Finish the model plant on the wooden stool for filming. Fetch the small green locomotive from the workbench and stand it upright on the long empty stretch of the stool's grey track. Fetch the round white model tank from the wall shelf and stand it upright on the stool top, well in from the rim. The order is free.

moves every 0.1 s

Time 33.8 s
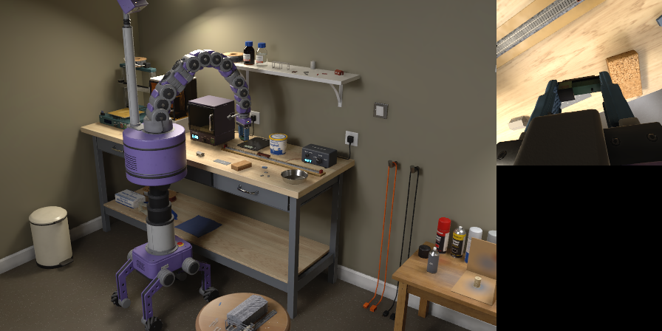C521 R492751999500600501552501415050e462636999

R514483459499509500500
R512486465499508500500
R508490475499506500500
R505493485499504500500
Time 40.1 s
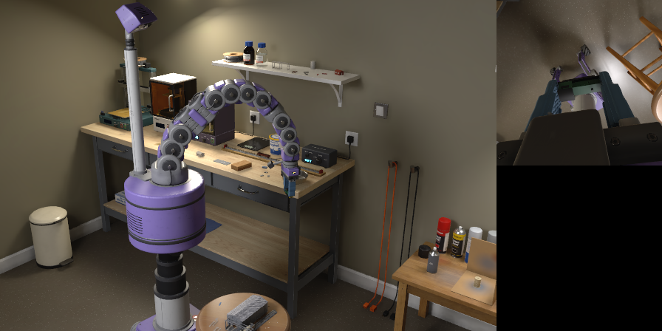C521 R544747815500600501527501404050e510634809

R512511453499510499500
R509513453499510500500
R507515452500510499500
R505516453500510499500
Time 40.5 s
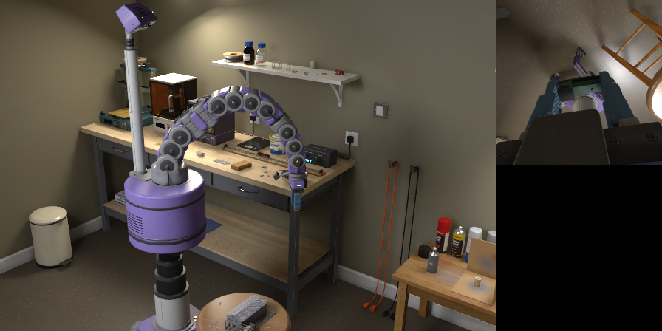C521 R549753794500600501512501401050e515640793

R503517453499510500500
R501517452499510500500
R500515452499510499500
R498515452499509499500
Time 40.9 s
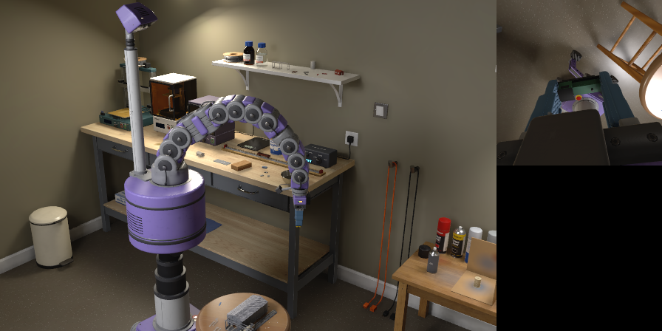C521 R550762772500600501496501400050e517648777

R496516452500509499500
R494516452500510499500
R492516452499510500500
R491516453499509500500
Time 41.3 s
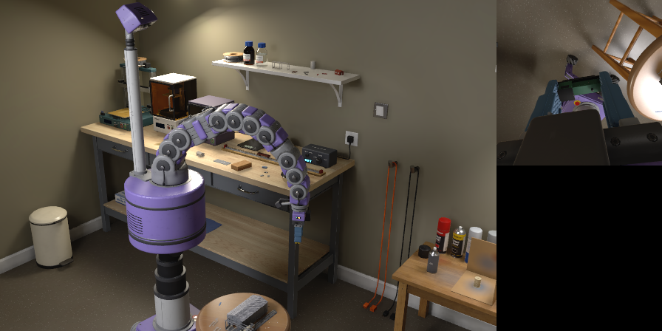C521 R548770750500600501481501402050e516656760

R490516452499509499500
R487515453499509499500
R485516454500510500500
R483516455500510500500
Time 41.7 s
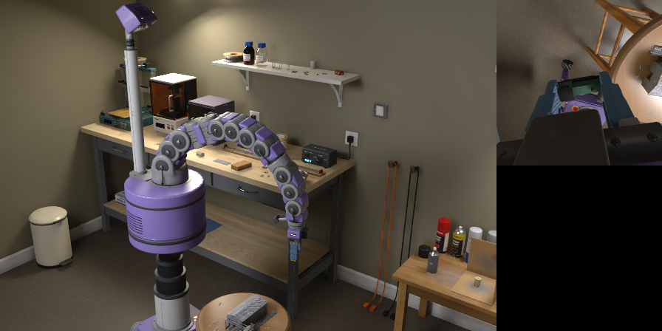C521 R543778729500600501467501405050e512664744

R482515454499509499500
R480515455499509499500
R478515457499509500500
R477515458499509500500
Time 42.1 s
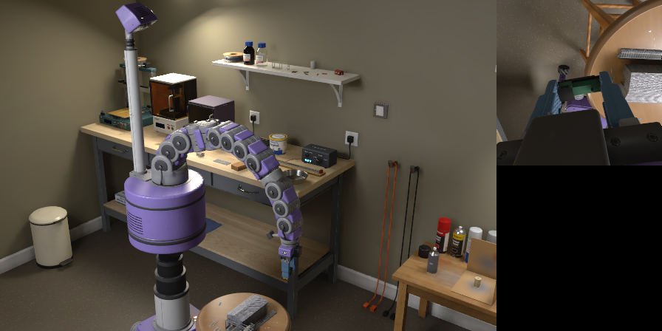C521 R534785709500600501454501411050e506673731

R476515458499509500500
R474515459499509500500
R473515459499509500500e484523474
R475513465500508499500
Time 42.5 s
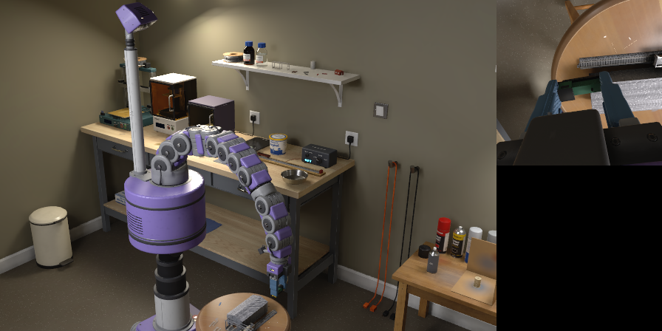C521 R523793690499600500442500418050e499682720

R477511471500506499500
R483507480499505500500
R490503488499503500500
R495501494
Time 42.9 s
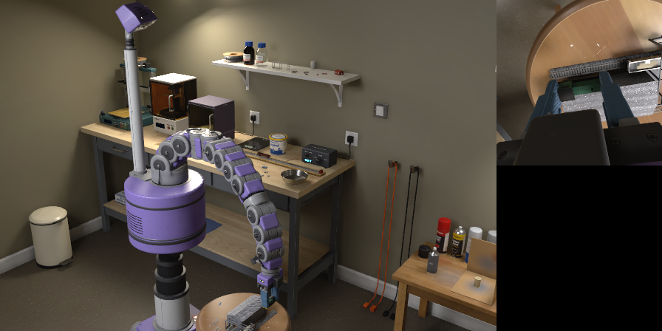C521 R515797680500600500436500423050e494687714

hold
hold
hold
R497501503
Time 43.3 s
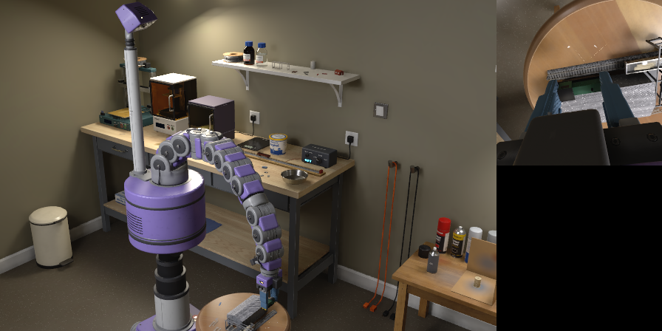C521 R515797680500600500436500423050e493688713

R495505505
R493511507
R492516508501500499500
R494518506
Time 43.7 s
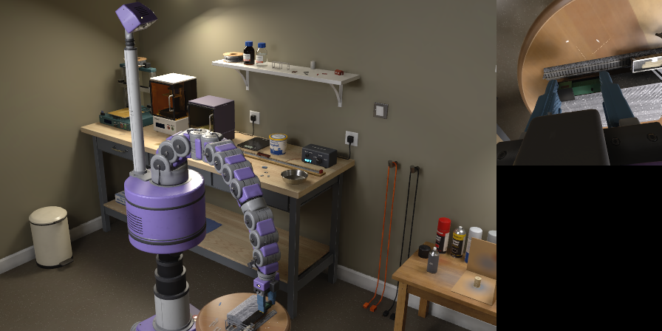C521 R512804683501600501436501423050e493691714

R497517502
R499514501
R499510501
R499505500
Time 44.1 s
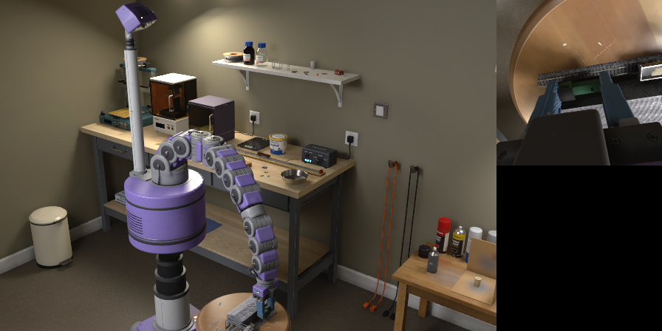C521 R512810683501600501436501423050e493697714

R500502500
hold
hold
hold
R499499500
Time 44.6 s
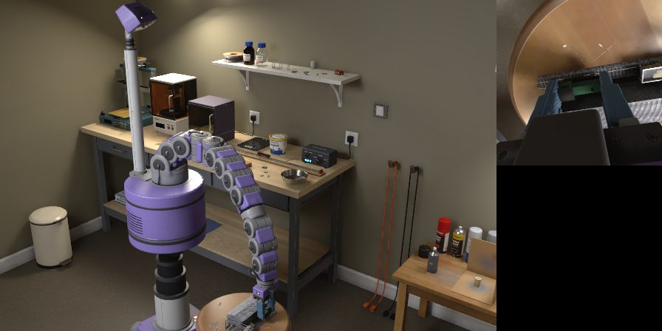C521 R512810683501600501436501423050e493698714

R498501500499499500500
R498502500
R499502501
R499503501
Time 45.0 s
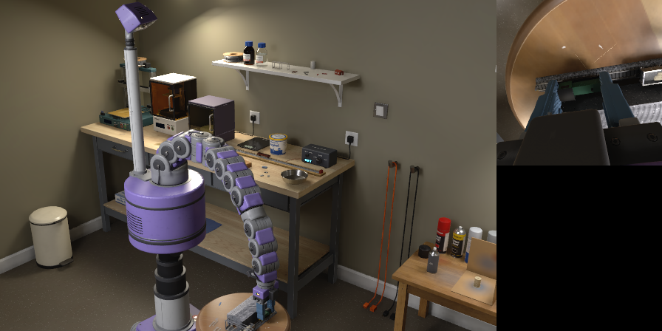C521 R512812683501600500437500422050e493699714

R499503501
R499498501
hold
hold
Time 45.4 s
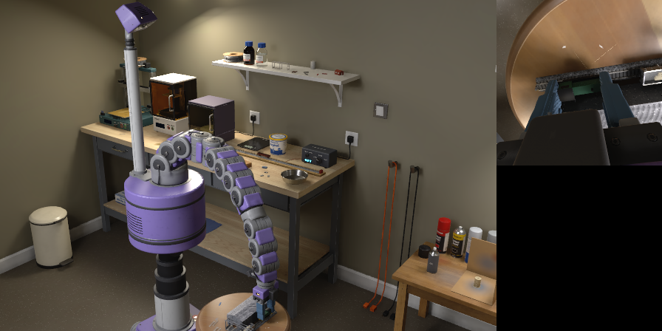C521 R512812683501600500437500422050e493699714

hold
hold
hold
R499499500
R498500500
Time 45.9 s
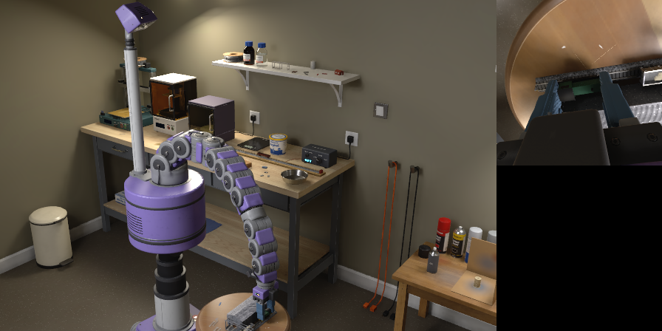C521 R512812683501600500437500423050e493700714

R498499501
hold
hold
R500499500
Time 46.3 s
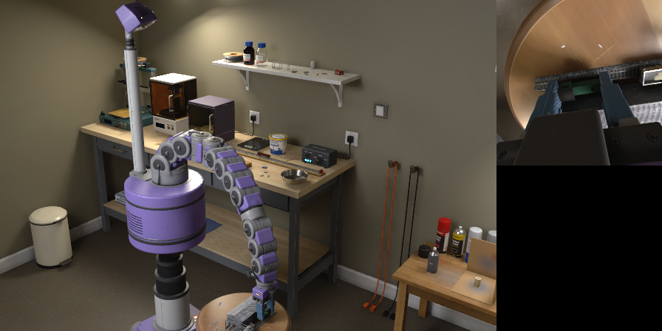C521 R511812683501600500437500423050e493699714

hold
R499499500500500500513
hold
hold
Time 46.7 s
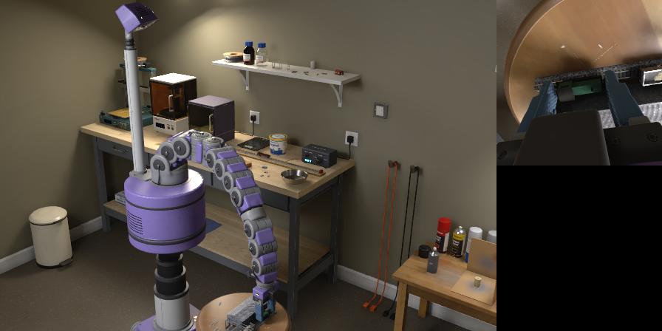C521 R511812683501600500437500423063e493700714

hold
hold
R499498501
hold
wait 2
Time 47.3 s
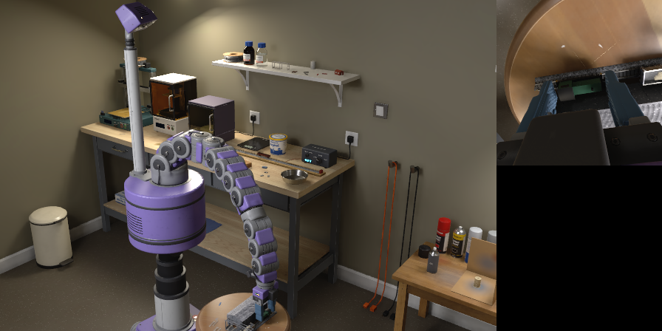C521 R511812683501600500437500423063e493699714

R500494500
R500489500
R500480501
R500470501500500500497
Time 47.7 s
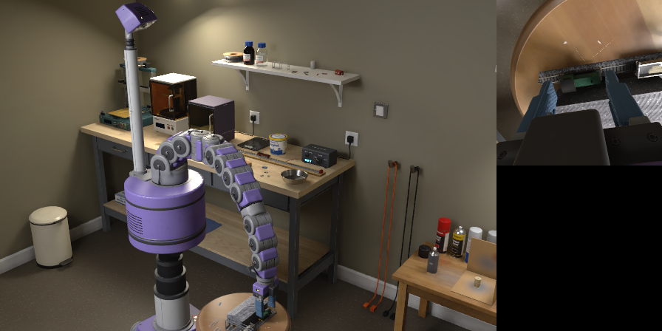C521 R512806683501600500437500422063e493695714

R503459503500499499500
R505454506499499499500
R511454513498498498500
R515459520498496497500
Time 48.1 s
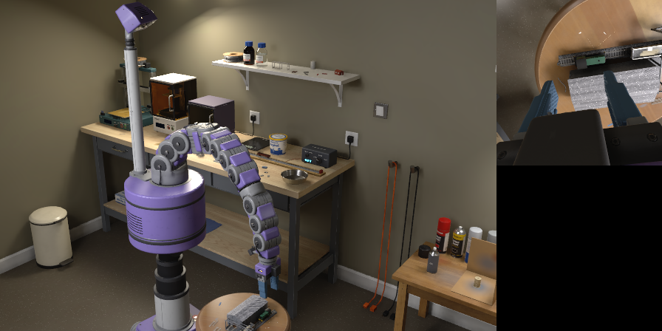C521 R516788687504600497439500421060e490677717

R522463525498494497500
R527467531498493496500
R527471535498493497500
R527473538498492497500
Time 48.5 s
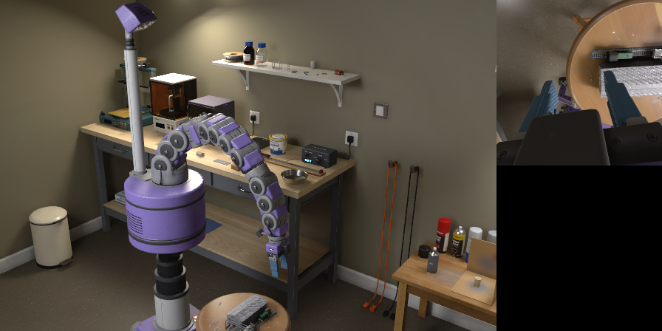C521 R528774701509599494448500415060e493663725

R527474537499492496500
R525473539499492496500
R523473540499492496500
R523473542499491496500
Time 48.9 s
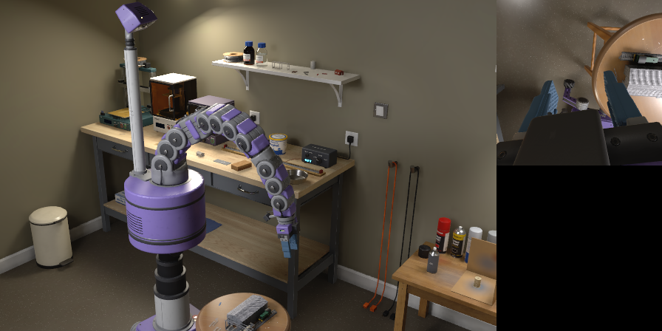C521 R539763719516598493459500409060e497652736

R522473542499492496500
R520474542499492496500
R518473544499491496500
R517473544500492496500
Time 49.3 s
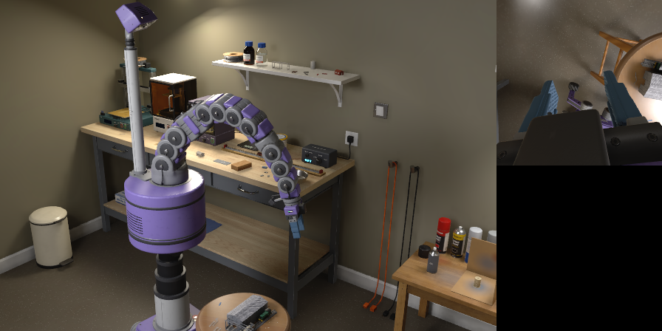C521 R548752738522597493471500404060e501641750

R516473544500492495500
R514473545500491495500
R512473546500491496500
R511473547500492496500
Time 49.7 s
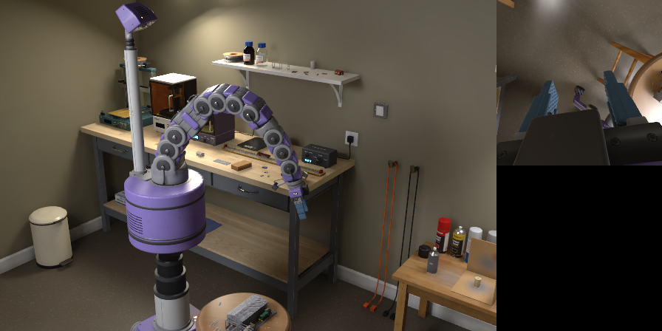C521 R555741757529595495483500401060e501632764

R510473547500492495500
R507472547500491495500
R504473547500491496500
R504473548501491496500
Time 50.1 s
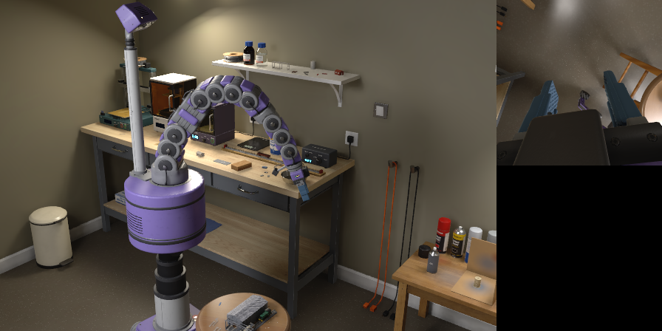C521 R558730778536593498496500400060e498624778

R503473547501492496500
R500473547501492496500
R499472548501491495500
R498471548501491495500
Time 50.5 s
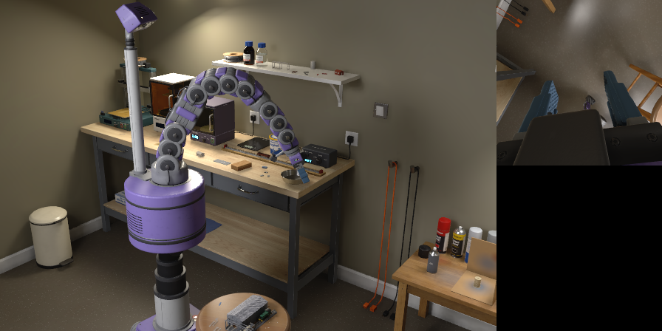C521 R559719799542591504509500400060e493616791

R496472547501491496500
R494473547501491496500
R492472548501491495500
R489471548502491495500
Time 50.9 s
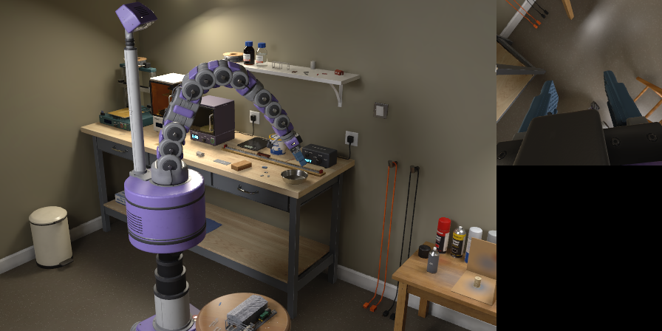C521 R556707820547588510521500402060e486609802

R488473546502492496500
R487472546502491496500
R485471546502491496500
R483472545502491496500
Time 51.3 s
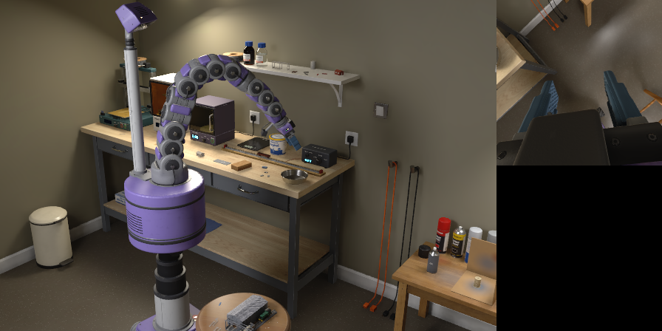C521 R550696840550585518534500406060e477602811

R482472545502491496500
R481471544503491496500
R479470543503491496500
R477471542503491496500
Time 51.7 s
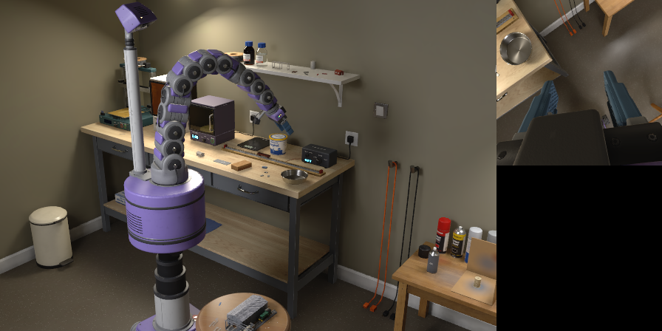C521 R542684859552581527546500411060e467597818

R475472541503491496500
R474471541503491496500
R473471539503491496500
R472472537503491496500
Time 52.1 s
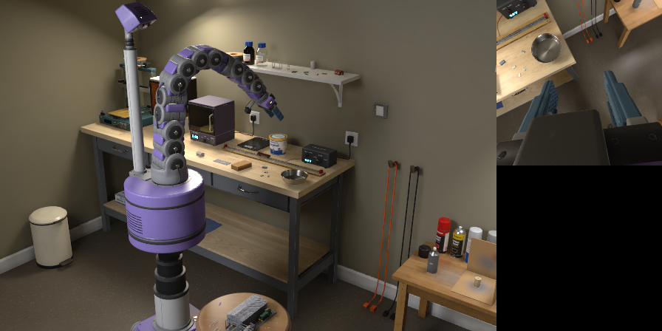C521 R531672877553576537557500418060e457592822

R474475533502492497500
R477478528502493498500
R483483520502495498500
R489489511502497499500
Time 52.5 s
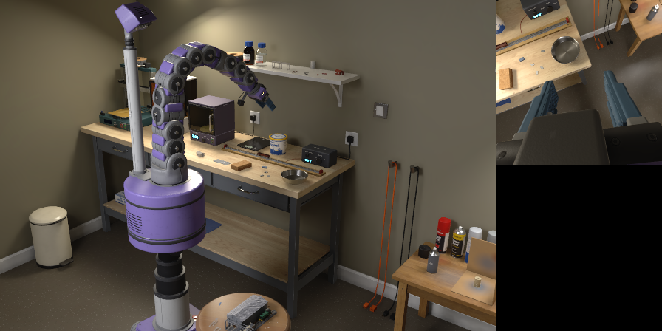C521 R522664889552573543564500423060e450589825

R495494505
hold
R499499499
hold
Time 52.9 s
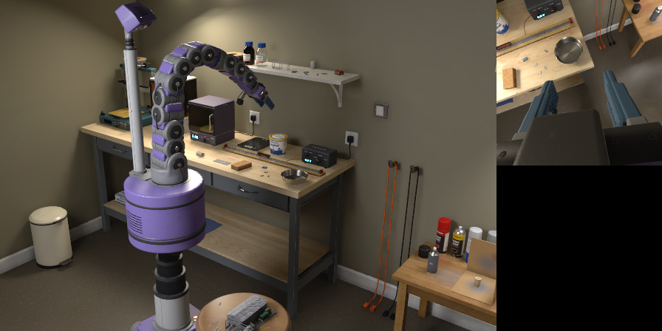C521 R521664890552573544565500424060e449588825

hold
hold
R500499498
R501498497
hold
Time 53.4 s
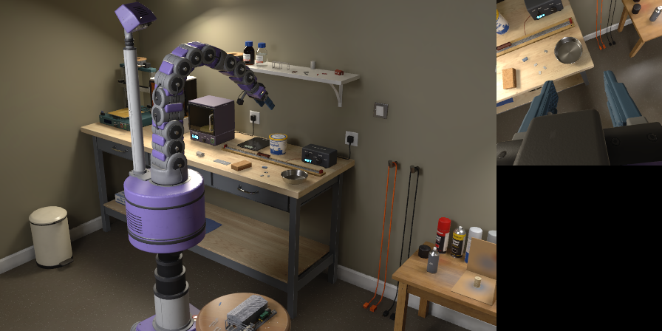C521 R521664889552573544565501424060e449588825

hold
R499499499
hold
R499497499
R499491499e500493501
R499483499e500485501
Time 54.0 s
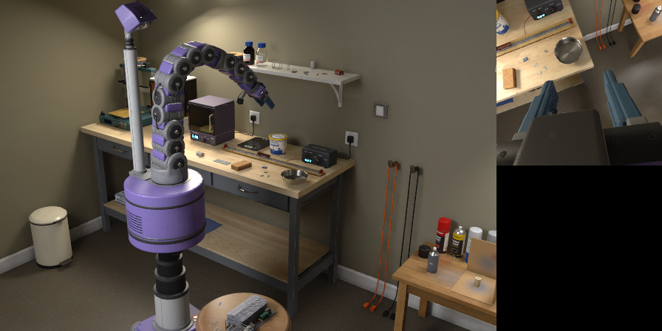C521 R521662889552573544565501424060e449587825

R500477498e500480501
R500475498e500479500
R499476499e500479500
R499478499e501480500
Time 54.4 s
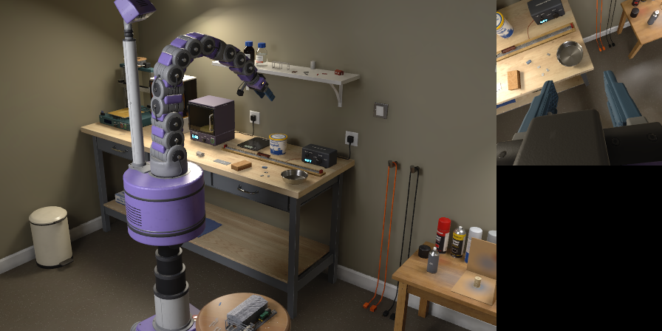C521 R521652889552573544565500424060e449578824

R499480499e501481501
R499480499e501481501
R499480499e501481501
R499479499e501481501
